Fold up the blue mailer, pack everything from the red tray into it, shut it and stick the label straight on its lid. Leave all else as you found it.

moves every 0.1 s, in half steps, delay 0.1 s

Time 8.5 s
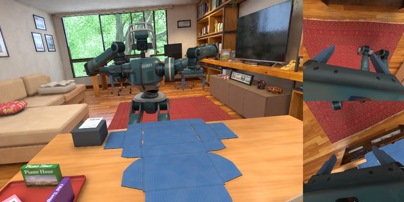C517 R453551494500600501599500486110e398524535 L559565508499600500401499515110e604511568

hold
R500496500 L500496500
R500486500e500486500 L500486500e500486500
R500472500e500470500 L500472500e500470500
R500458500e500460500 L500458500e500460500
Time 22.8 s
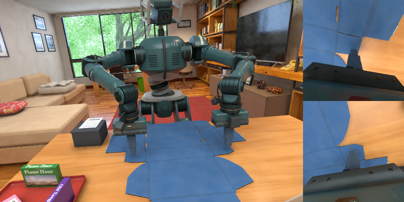C517 R475589385500600500400500496000e432515442 L566589389500600500600500505000e604525452

R445478508 L554478509
R465486503 L533488506
R489496501 L510496503
hold
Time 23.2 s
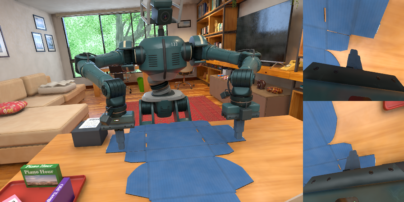C517 R466585386500600500400500495000e423512445 L575584391500600500600500504000e612522456

hold
R492522507 L495522506
R483542515 L493544512
R482546514 L494546511500498500500
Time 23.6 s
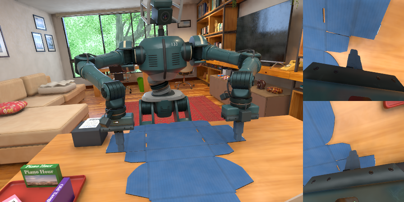C517 R465588387500600500400500496000e423512445 L574588392500600500600500505000e612523456

R488538509500498500500 L495538506
R495530503 L496530505
R499522502 L499522502
R502512501 L500512500
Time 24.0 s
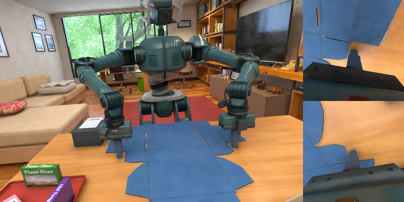C517 R463596389500600500400500495000e422517447 L573595394500600500600500506000e611527457

hold
R500506500
hold
R503506500 L498508499
R508504499 L491506498
R518504499 L485504496
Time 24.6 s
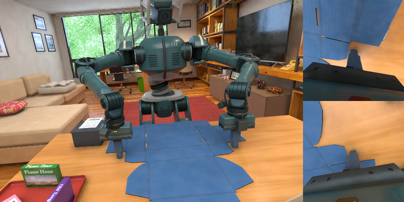C517 R463596389499600500400499495000e422517446 L573595394501600500600499506000e611527457

R524502499 L484502498
R524500499
R516498500
R513492500
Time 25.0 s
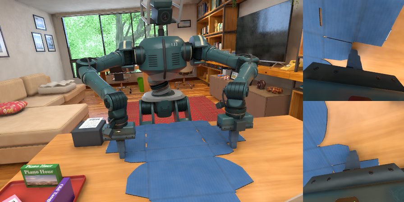C517 R466596389499600500400499495000e424517446 L572595393501600500600499506000e610527456

R513482500
R516470500
R523462500
R529456502499500494500
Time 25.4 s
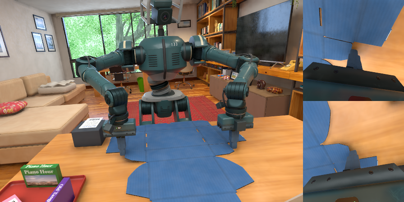C517 R466592389498600500400498495000e424515445 L572595393501600500600499506000e610527456

R543452503500500487500
R556454503502498478500
R570466505502498471500
R580484505502498471500
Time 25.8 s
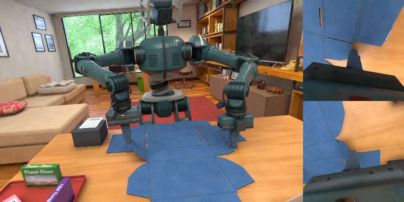C517 R477580389511599500401511495000e423512445 L572595393501600500600499506000e610527456

R582506503501500476500
R579522504501500483500
R569542503
R557552502500500497500
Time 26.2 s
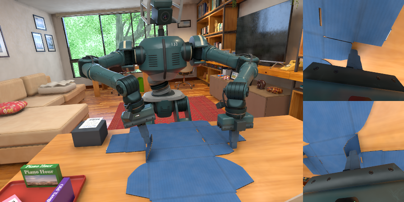C517 R494585390523597502403523495000e431517443 L572595393501600500600499506000e610527456

R537550501
R520542501
R510528500
R504520501e507502498
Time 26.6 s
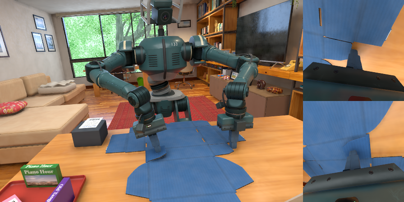C517 R499594390524597501403524495000e436521442 L572595393501600500600499506000e610527456

L493502499e498498499
L490502500e497496498
L488500499e497496498
L488494499
